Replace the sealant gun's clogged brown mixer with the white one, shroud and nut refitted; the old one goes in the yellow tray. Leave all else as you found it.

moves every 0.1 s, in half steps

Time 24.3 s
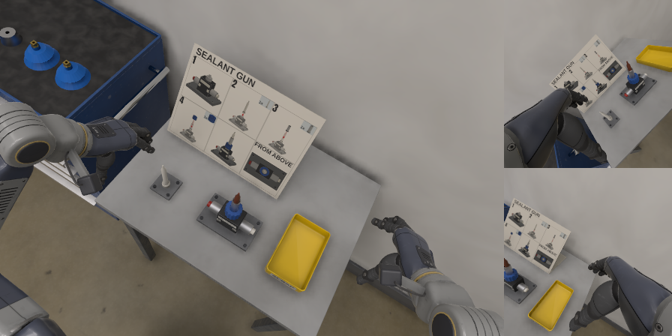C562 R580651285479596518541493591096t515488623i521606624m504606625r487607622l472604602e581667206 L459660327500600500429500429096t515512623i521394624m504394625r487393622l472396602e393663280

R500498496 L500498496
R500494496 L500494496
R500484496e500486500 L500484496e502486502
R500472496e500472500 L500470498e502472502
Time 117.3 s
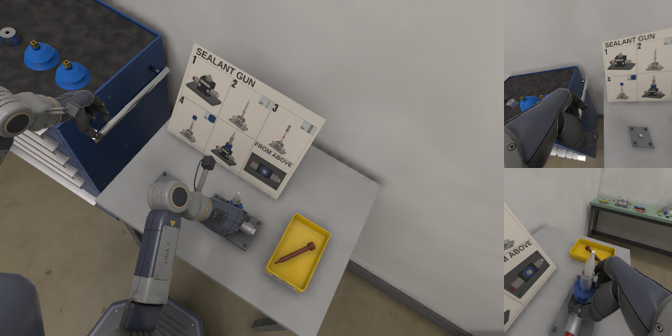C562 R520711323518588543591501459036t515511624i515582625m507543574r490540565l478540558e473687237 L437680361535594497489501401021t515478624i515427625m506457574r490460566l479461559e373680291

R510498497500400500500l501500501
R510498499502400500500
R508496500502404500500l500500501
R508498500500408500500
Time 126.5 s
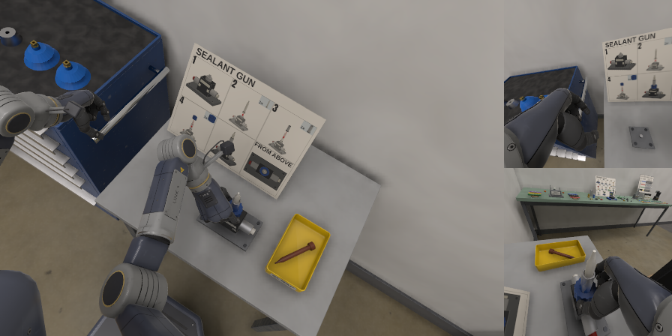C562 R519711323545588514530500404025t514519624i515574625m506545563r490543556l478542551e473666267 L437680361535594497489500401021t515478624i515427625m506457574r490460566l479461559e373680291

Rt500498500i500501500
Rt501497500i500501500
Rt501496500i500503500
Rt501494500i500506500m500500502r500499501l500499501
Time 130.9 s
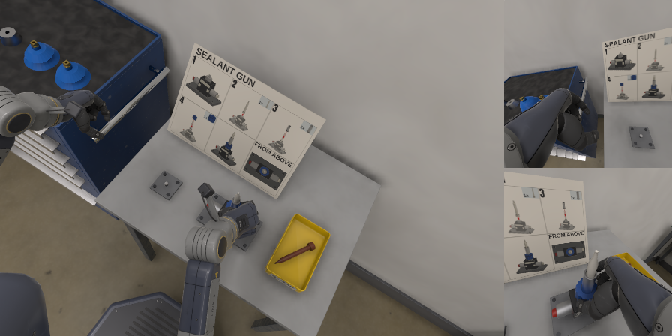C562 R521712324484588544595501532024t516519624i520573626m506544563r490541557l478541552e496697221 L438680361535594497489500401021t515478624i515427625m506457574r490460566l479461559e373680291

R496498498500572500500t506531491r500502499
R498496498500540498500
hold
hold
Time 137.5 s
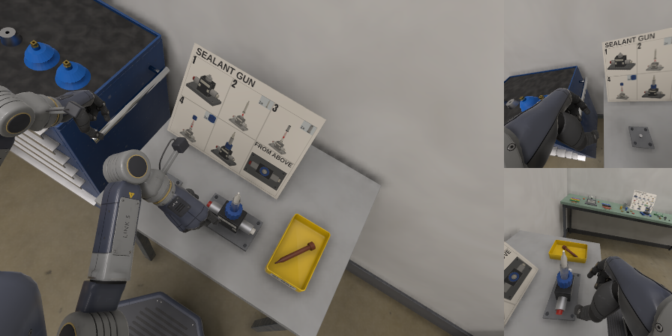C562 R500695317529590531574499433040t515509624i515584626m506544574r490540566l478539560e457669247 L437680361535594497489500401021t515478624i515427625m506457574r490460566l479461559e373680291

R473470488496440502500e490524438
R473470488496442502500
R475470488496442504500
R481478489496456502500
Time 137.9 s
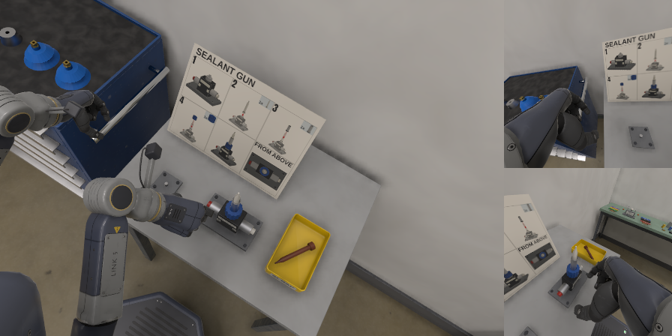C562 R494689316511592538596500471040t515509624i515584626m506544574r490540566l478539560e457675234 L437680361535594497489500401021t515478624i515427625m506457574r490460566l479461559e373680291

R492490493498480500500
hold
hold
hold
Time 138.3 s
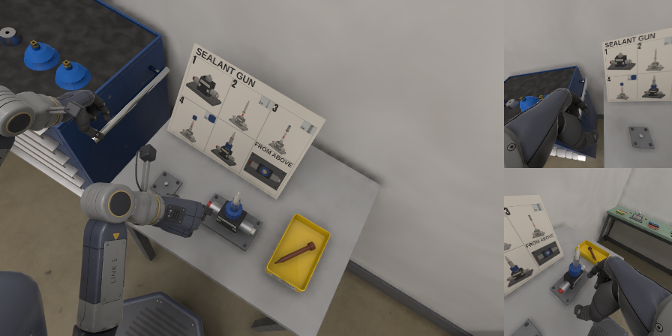C562 R493689315510592538597500475040t515509624i515584626m506544574r490540566l478539560e457676232 L437680361535594497489500401021t515478624i515427625m506457574r490460566l479461559e373680291

hold
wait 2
R502498498
hold
hold
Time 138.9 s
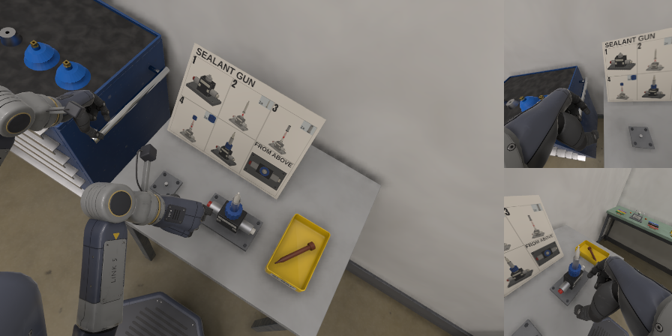C562 R493689315510592538597500475040t515509624i515584626m506544574r490540566l478539560e457676232 L437680361535594497489500401021t515478624i515427625m506457574r490460566l479461559e373680291

hold
hold
hold
hold
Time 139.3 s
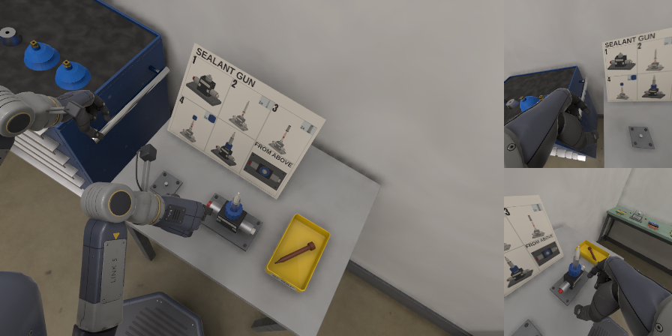C562 R493689315510592538597500475040t515509624i515584626m506544574r490540566l478539560e457676232 L437680361535594497489500401021t515478624i515427625m506457574r490460566l479461559e373680291

hold
hold
hold
hold
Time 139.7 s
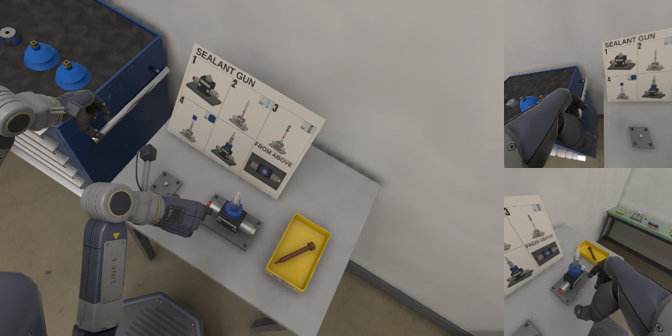C562 R493689315510592538597500475040t515509624i515584626m506544574r490540566l478539560e457676232 L437680361535594497489500401021t515478624i515427625m506457574r490460566l479461559e373680291

done
